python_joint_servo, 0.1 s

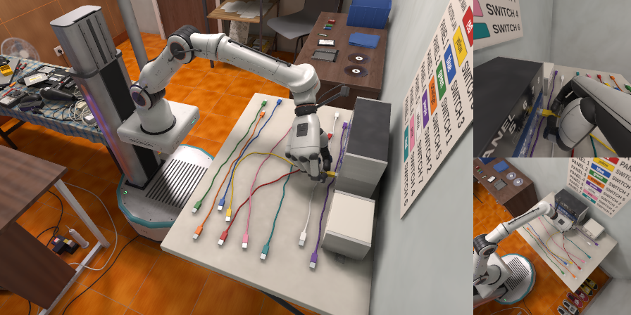R joints 5 39 63 -66 69 101, 853 -210 27, 50 -7 -87, -11 -99 2, 2, tips 24 50 154, 26 83 156, 9 64 89, -14 62 79, -32 60 72. Torso joints 309. Base. Camera 835 -801 698, -29 62 -73, 93 37 -5
arm.servo_j([0.086, 0.685, 1.095, -1.152, 1.209, 1.762])
arm.gripper.move(0.002)
arm.move_thumb(0.024, 0.050, 0.154)
arm.move_index(0.026, 0.083, 0.156)
arm.move_middle(0.009, 0.064, 0.089)
arm.move_ring(-0.014, 0.062, 0.079)
arm.move_little(-0.032, 0.060, 0.072)
torso.move(0.309)
base.move(0.000, 0.000, 0.000)

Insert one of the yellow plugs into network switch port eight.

arm.servo_j([0.079, 0.679, 1.103, -1.171, 1.245, 1.783])
arm.gripper.move(0.003)
arm.move_thumb(0.024, 0.049, 0.154)
arm.move_index(0.026, 0.084, 0.156)
arm.move_ring(-0.015, 0.062, 0.079)
arm.move_little(-0.031, 0.060, 0.071)
